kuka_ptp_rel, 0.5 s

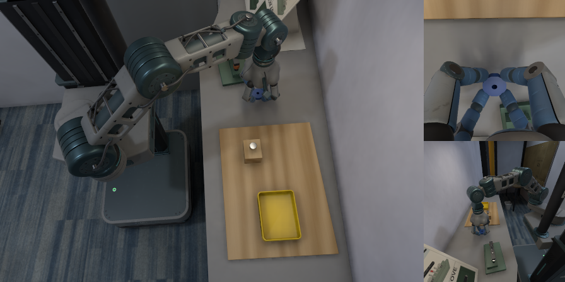R joints -33 -82 48 59 0 74 -108, -15 547 51, 0 0 -100, -73 -69 0, 32, tips 0 -26 156, 26 0 157, 0 26 157, -25 0 157. Torso joints 557. Base. Camera 484 412 810, -41 -3 -91, 6 100 -6

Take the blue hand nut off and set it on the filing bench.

PTP_REL {A1 0.49, A2 -0.21, A3 2.33, A4 1.18, A5 -0.45, A6 -3.26, A7 0.32}
GRIP(17.6)
